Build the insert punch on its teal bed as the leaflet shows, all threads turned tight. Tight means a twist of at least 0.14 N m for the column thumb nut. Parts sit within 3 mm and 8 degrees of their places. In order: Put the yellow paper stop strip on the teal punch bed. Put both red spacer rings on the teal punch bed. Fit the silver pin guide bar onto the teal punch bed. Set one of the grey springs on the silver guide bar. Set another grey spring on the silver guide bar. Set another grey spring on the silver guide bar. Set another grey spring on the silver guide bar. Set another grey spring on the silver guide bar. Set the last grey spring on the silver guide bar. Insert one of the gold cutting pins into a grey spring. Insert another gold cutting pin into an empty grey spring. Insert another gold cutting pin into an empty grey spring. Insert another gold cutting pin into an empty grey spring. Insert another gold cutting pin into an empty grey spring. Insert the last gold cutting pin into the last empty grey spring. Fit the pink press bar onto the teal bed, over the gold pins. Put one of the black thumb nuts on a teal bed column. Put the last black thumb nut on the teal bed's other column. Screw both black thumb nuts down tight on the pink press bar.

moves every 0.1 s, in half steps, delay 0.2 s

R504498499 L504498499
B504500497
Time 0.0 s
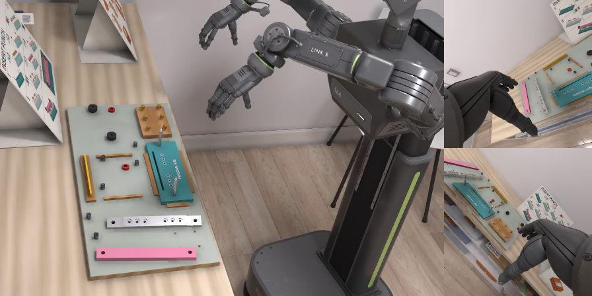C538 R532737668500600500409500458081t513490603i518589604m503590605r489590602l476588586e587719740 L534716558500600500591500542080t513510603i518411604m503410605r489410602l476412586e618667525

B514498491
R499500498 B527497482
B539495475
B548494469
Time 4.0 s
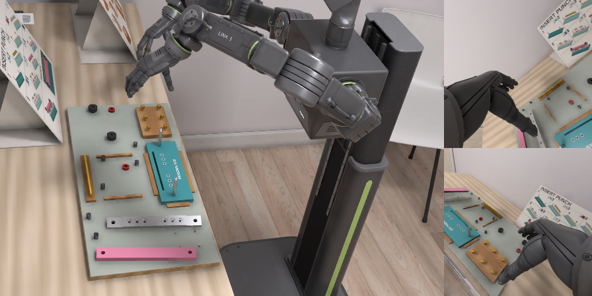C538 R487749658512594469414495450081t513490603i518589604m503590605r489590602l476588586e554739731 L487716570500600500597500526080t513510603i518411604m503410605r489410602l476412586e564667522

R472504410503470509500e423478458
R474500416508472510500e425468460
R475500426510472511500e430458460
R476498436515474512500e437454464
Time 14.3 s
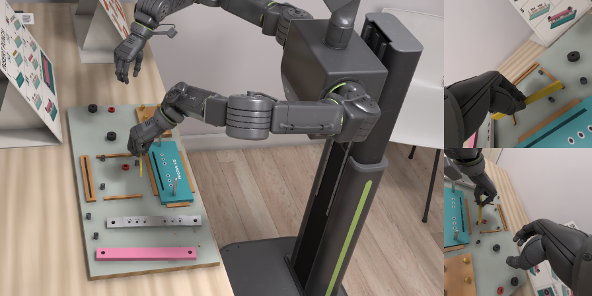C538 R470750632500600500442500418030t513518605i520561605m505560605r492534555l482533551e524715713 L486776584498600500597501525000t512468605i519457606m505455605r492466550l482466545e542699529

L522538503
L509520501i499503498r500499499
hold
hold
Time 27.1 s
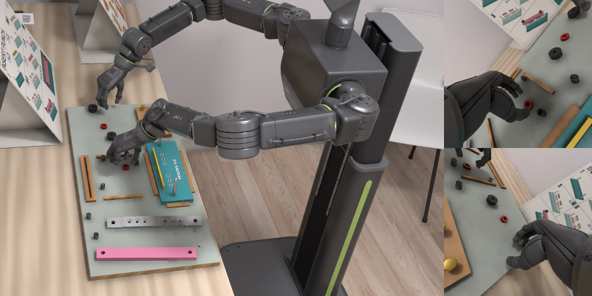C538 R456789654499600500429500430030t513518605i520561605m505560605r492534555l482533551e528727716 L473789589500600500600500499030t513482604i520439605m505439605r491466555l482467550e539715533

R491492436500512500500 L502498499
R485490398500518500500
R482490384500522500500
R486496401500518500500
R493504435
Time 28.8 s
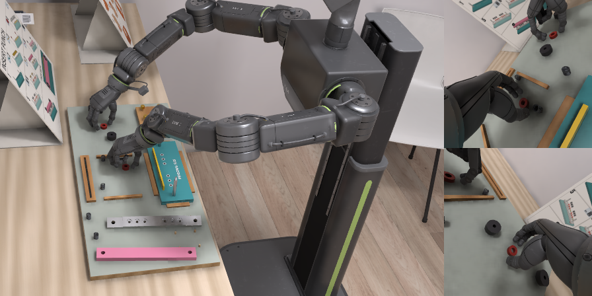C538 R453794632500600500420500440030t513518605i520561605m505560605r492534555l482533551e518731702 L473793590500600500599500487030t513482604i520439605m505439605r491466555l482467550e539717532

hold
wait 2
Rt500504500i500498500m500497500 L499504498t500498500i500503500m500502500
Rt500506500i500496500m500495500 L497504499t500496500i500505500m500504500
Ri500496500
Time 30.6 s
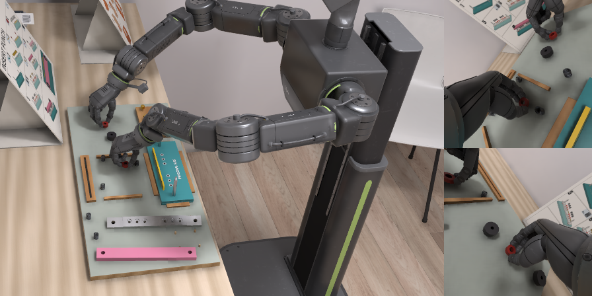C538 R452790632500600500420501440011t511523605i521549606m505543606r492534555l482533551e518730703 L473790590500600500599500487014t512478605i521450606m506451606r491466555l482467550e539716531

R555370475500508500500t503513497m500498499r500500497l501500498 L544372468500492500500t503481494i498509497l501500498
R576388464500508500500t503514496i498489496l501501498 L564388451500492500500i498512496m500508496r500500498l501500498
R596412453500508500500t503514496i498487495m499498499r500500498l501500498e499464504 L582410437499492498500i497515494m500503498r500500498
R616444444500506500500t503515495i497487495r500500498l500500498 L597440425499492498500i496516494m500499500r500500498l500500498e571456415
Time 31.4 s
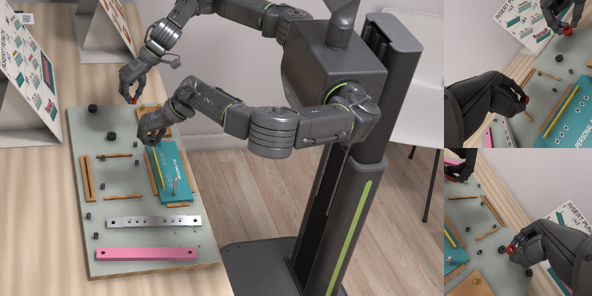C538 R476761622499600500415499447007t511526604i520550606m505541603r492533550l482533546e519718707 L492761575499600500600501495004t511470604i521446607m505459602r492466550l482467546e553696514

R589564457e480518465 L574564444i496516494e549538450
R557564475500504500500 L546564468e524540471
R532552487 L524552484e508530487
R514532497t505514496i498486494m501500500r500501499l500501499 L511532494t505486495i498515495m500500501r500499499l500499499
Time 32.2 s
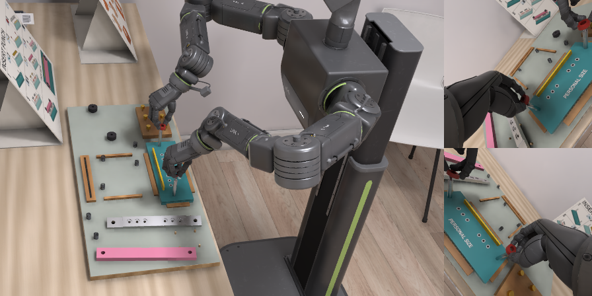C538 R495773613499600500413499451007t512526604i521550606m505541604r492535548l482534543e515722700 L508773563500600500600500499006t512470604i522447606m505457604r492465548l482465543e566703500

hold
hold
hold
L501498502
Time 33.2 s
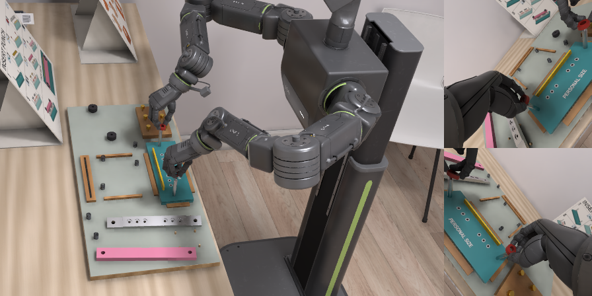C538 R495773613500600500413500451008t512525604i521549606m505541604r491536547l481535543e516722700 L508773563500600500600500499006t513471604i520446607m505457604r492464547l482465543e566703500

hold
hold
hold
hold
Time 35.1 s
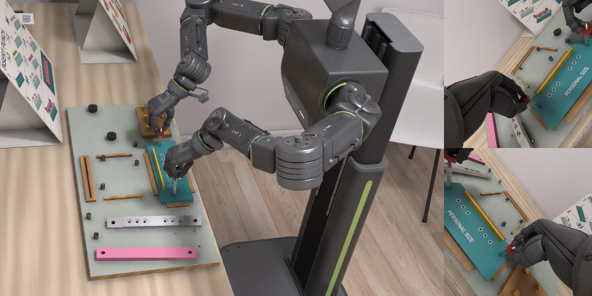C538 R494780614500600500413500451008t512525604i519550606m504542604r491536547l481535543e516725701 L508773562500600498600500499007t513471604i520446606m505457604r492464547l482465543e567703500

R503540501
R503526501
R503516501
hold
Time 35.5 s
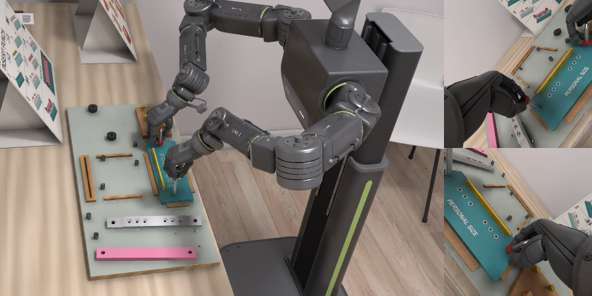C538 R494788614500600500413500451008t512525604i520550606m505543605r491536547l481535543e517730700 L508773562500600498600500499007t512471604i520446606m505456604r492464547l482465543e567703500

hold
hold
hold
hold
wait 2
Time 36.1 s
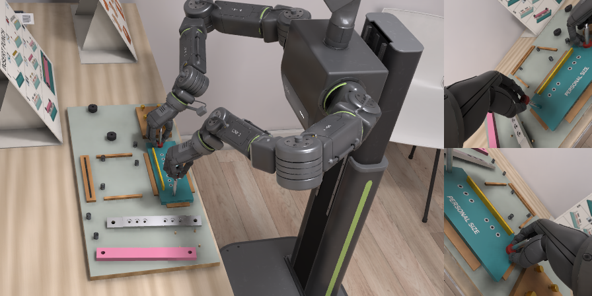C538 R494790614500600500413500451008t512526604i520550606m505543605r491536547l481535543e517731700 L508773562500600498600500499007t512471604i520446606m505456604r492464547l482465543e567703500

hold
Lt505485495i497517494
hold
L503500503
L503502503
L503504503
L503510501
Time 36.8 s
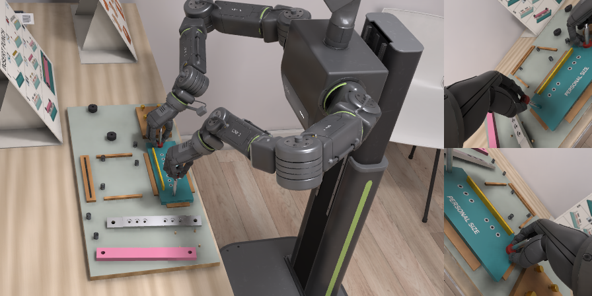C538 R494790614500600500413500451008t512526604i520550606m505543605r491536547l481535543e517731700 L508773562500600498600500499007t513471604i520446607m505456604r492464547l482465543e567703500

L503520501
L503532501
L503546501
L503556501t503485494i498517494m500498501e487532504
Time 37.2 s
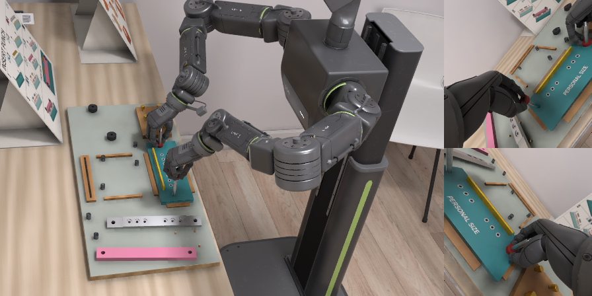C538 R494790614500600500413500451008t512526604i520550606m505543605r491536547l481535543e517731700 L509775562500600498600500499007t513471604i520446607m505456604r492464547l482465543e566704500

L503564501e484536508
L503558501e489534504
L503548501t503486495m500501500e489530506
L503534501501500502500e493522504
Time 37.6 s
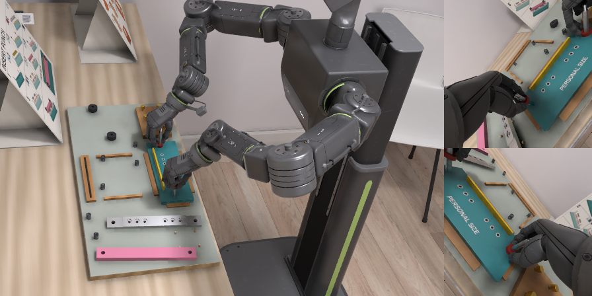C538 R494790614500600500413500451008t512526604i520550606m505543605r491536547l481535543e517731700 L508782562500600498600500499008t513471604i520447606m505454605r492464547l482465543e564708500

R502498499 L502520499
L502510499
hold
L503502501
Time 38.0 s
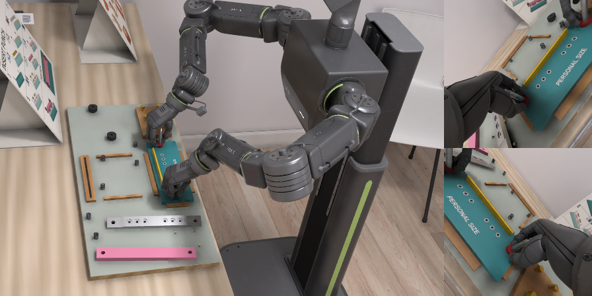C538 R494790614500600500413500451008t512525604i520550606m505543605r491536547l481535543e517731700 L508789562499600499600501499007t512471604i521447606m505454605r492464547l482465543e563712501

hold
hold
hold
Rt502508498i498492497m499500500 Lt503492498i498510497
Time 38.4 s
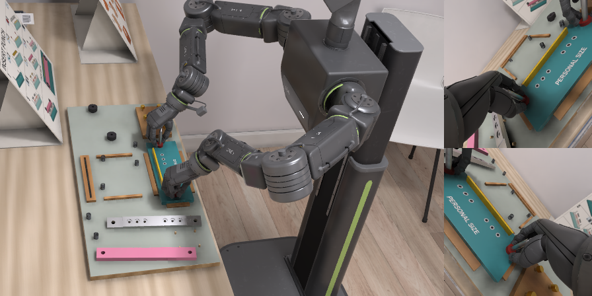C538 R494790614500600500413500451008t512525604i520550606m505543605r491536547l481535543e517731700 L509790562499600499600501499007t512471604i521447606m505454606r492464547l482465543e563713501

Rt500501500i500499500m499500500 Lt500499500i500501500m500501500
Rt500499500i500501500m500501500 Lt500501500i500499500m500499500
Rt500498500i500501500m501502500 Lt500501500i500498500m500498500
Ri500502499m501503500 Lt500502500i500498500m500497500
Rt501497500i500502500m500504501 Lt500502500i500498500m500496500
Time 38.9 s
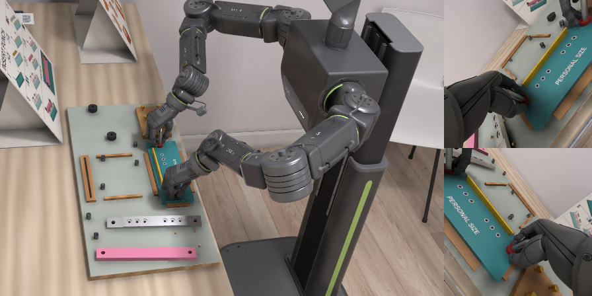C538 R494790614500600500413500451010t511525605i520551606m504543605r491536547l481535543e517731700 L509790562499600499600501499009t512472604i521446607m505454606r492464547l482465543e563713501

Rt501493499i500508499m500514500r500500501l500500501 Lt501508500i499494499m500487500r500500501l500501502
Rt501492500i500509500m500516500r500498505l501498504 Lt501510500i499493499m500485500r500502505l500501504
Rt501495500i500507500m500512500r500499504l500499503 Lt501508500i499495499m500489500r500501504
Rt501500500l501498505
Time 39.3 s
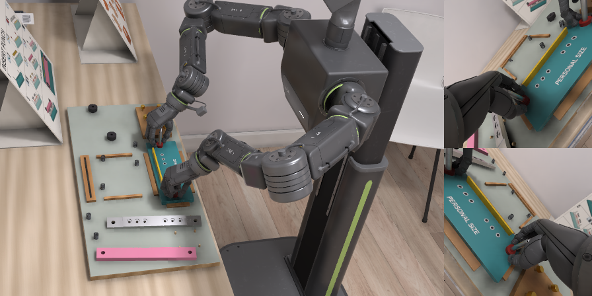C538 R494790614500600500413500451018t512521604i520554606m505548605r491536547l481535543e517731700 L509790562499600499600501499017t512475604i521443607m505449606r492464547l482465543e563713501

Rt500502500r500498503l500500503 Lt500501500r500502503l501501503
Lr500502503
R503490501r500499503l500500501 L502492499
R503472501l500500501e496480501 L502476499500502500500r500500502l500500502
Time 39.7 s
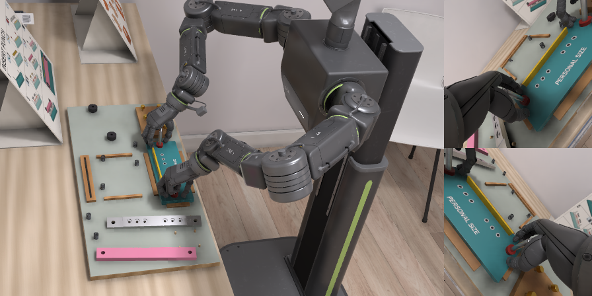C538 R494790614500600500413500451031t513517604i520561606m505560605r491534551l482533548e517731700 L509790562499600499600501499032t513483604i520438606m505438606r492466551l482467547e563713501

R501442502500494500500e496462508 L501464496500510500500
R499406503500484500500r500501501l501500501e499442517 L496460487501524502500
R492378507500472500500 L491466480503536503500r500499501
R484360514500464500500i500499499r500500501 L489474474503544503500
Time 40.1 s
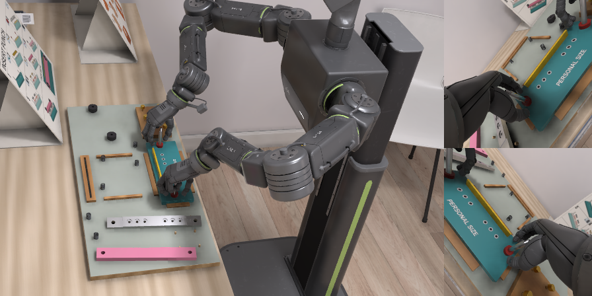C538 R494787614500600500413500450030t512518604i520561606m505560605r491533554l481533549e517729701 L509787562499600499600501498032t512483604i520438606m505438606r492467555l482467550e564711501

R465364529500460500500 L489484474503548503500e542488473
R441382549500460500500 L489488474503550503500e539496477
R419414567500462500500 L489492474503550503500e533502480
R403450581500462500500 L489494472504550505500e525492487
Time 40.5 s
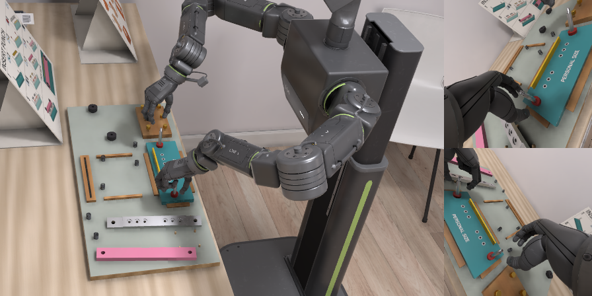C538 R491767616500600500423500437030t512518604i520560605m505560605r491534555l482533550e519718706 L507783559498600500597502477032t512483604i520438606m505438606r492466555l482467550e570707497

R408478577498468501500 L486496471504550505500e516484492
R426498563498476501500 L485496467504550505500e509484497
R453506541 L482496464502550506500e507504496
R476506523 L481498462502550506500
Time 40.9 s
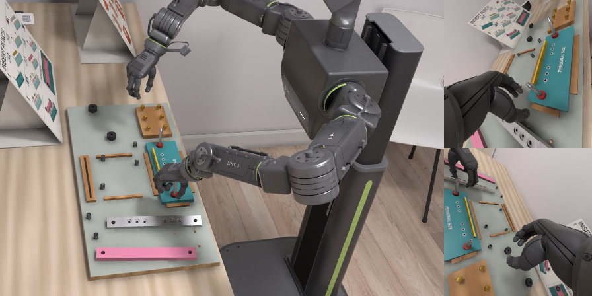C538 R478757627500600500437501422030t512518604i520560605m505560605r491533555l482533550e524713713 L505782554497600503587504451032t512483604i520438606m505438606r492466555l482467550e575706494

L482498464504550505500
L485500467504552505500
L488500470506552504500
L489500474506552506500
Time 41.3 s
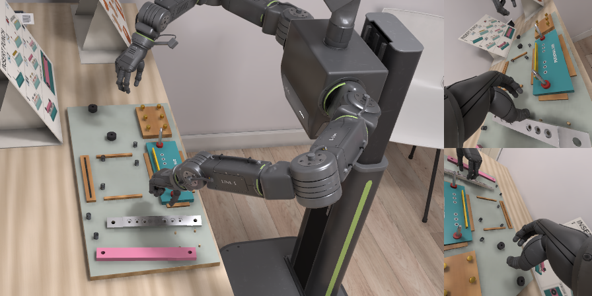C538 R471757632500600500442500419030t512518604i520560605m505560605r491533555l482533550e525714714 L502782549496600504571506430032t512483604i520438606m505438606r492466555l482467550e576708493

L489502474504552505500
L490502476504552505500
L488508477504552505500
L487516473504550505500e462528525
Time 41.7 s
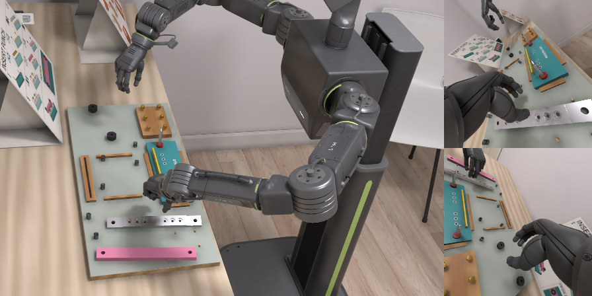C538 R471757632500600500442500419030t512518604i520560605m505560605r491533555l482533550e525714714 L500782544496600508549509413032t512483604i520438606m505438606r492466555l482467550e576717493

L490522476504544505500
L494526483501532504500
L497522492501520502500
L501516497
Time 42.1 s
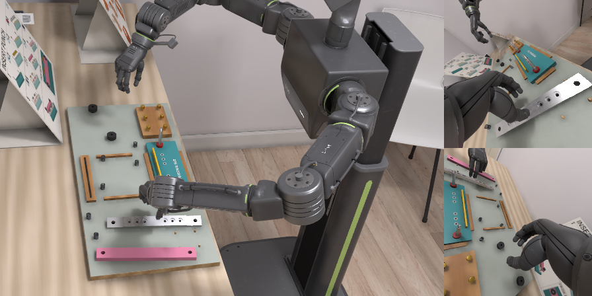C538 R471757632500600500442500419030t512518604i520560605m505560605r491533555l482533550e525714714 L497785540496599511524512404032t512483604i520438606m505438606r492466555l482467550e571722496

hold
hold
hold
hold
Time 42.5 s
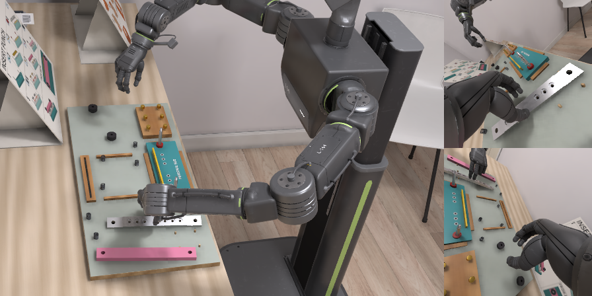C538 R471758632500600500442500419030t512518604i520560605m505560605r491533555l482533550e525713714 L497788539496599512515513402032t512483604i520438606m505438606r492466555l482467550e569724498

L504512501502500499500t500503500i500498500m500497500
L508524499501500497500
L508530499i500498500
L506528500501500497500
hold
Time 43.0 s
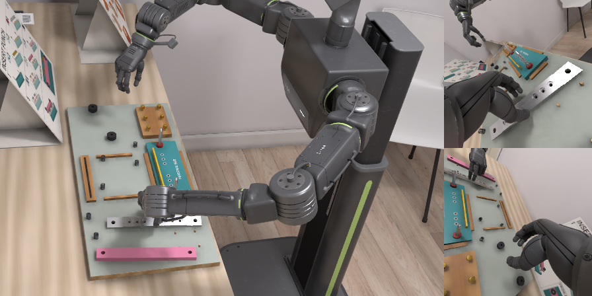C538 R471758632500600500442500419030t512518604i520560605m505560605r491533555l482533550e525713714 L497789539497599513515513402036t512485604i520437606m505436606r492466555l482467550e569725498

hold
hold
hold
Lt500494500i500506500m500506500
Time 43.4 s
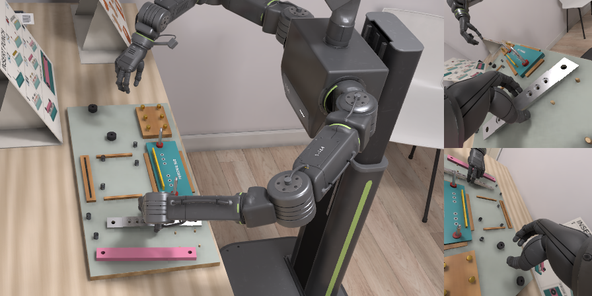C538 R471757632500600500442500419030t512518604i520560605m505560605r491533555l482533550e525713714 L498793539498599513515513402038t512486604i520436606m505435606r492466555l482467550e568727499

hold
Li500506500m500506500
Lt500495500i500506500m500506500
Lt500495500i500506500m500506500
Li500501500m500501500
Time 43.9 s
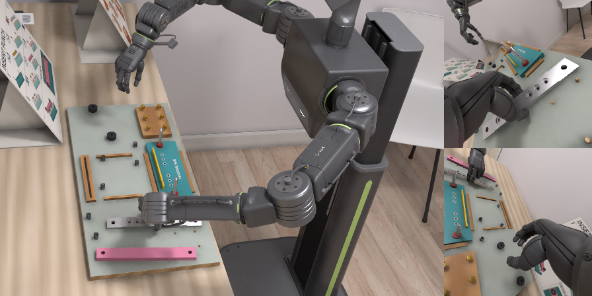C538 R471758632500600500442500419030t512518604i520560605m505560605r491533555l482533550e525713714 L498793539498599513515513402028t512482605i520441606m505441606r492466555l482467550e568727499

Lt501492498i499504498m500504498r500500499
Lt502483495i499508497m500507496r500500497l500500498
Lt502477492i498512496m499512495l501500498
hold
L503490501500498500500i498512497r500500498l501500498
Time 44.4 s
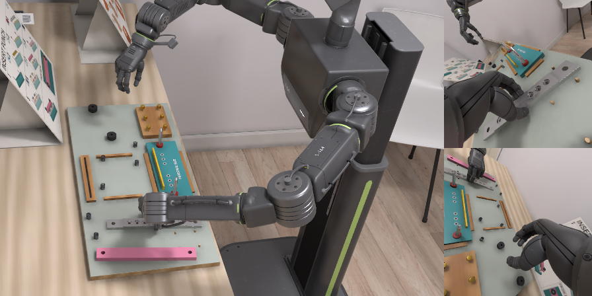C538 R471758632500600500442500419030t512518604i520560605m505560605r491533555l482533550e525713714 L498793539498599513515513402023t513480604i520444605m505443605r492466554l482467549e568727499

L503474501500494500500m500511496r500500498
L503456501499484498500r500500498l500500498
L501440504497470499500
L503432509497460499500t503482495m500512495r500500498l500500498e533456474
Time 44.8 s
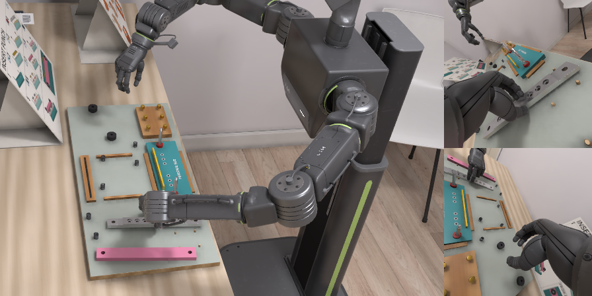C538 R471758632500600500442500419030t512518604i520560605m505560605r491533555l482533550e525713714 L498791539498599513517513402019t512476603i519446605m505444606r492466551l483467547e569726498

L503432516497452499500e534452476
Re495502497 L505436521499450496500e529450480
L505442528499448496500t502482494r499499498l500499498e524448484
L505448534499450496500e520448489
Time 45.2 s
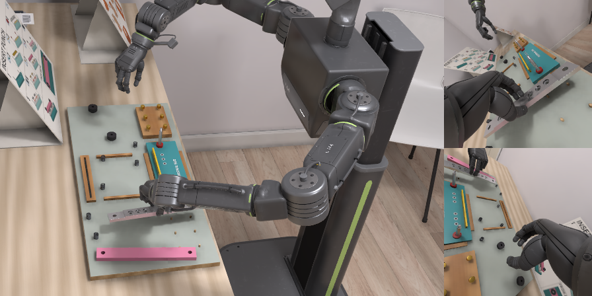C538 R471757632500600500442500419030t512518604i520560605m505560605r491533555l482533550e525713714 L498781540497599511538511408019t512476604i519446605m505444606r492466549l482467545e574720495

L505454540499450496500e509444497
L506460544499448496500e499436504
L508468548499448496500e492438509
L507472552499448496500i499510497m499513494r500499499l500499499e485444513
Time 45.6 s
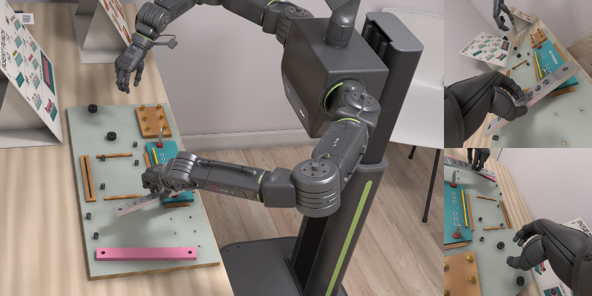C538 R471758632500600500442500419030t512518604i520560605m505560605r491533555l482533550e525714714 L498774545496600508561509422019t512476604i519446605m505444606r491466548l482466543e577712492

L508476556499450496500e477454518
L508480563499448496500e468466523
L508484567499448498500
L506488570499448498500
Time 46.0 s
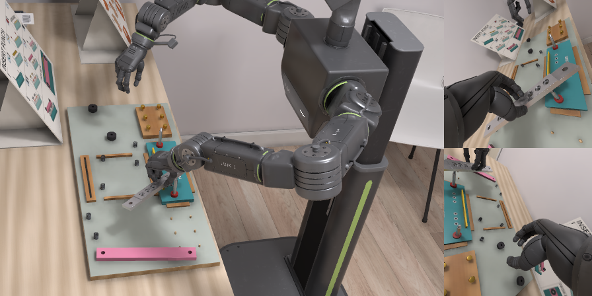C538 R471757632500600500442500419030t512518604i520560605m505560605r491533555l482533550e525714714 L499770553497600506581506442019t512476604i519446605m505444606r492465547l482465543e576703494

L505492572499448498500
L506494574499446498500
L505494572499446498500
L505496570499446498500
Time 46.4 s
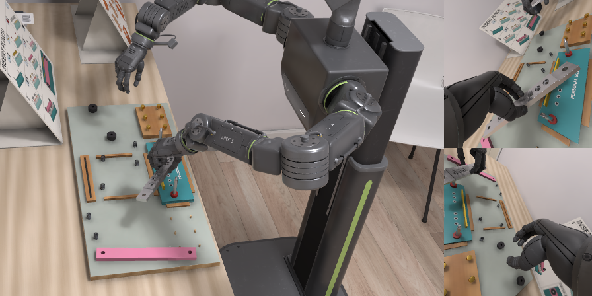C538 R471758632500600500442500419030t512518604i520560605m505560605r491533555l482533550e525714714 L500769564497600503594504466019t512476604i519446605m505444606r492465547l482465542e569701498

L505498566499448498500e427498567
L505498559497448499500e430484574
L508500554497448499500e434478579
L508500556497452497500e437468589
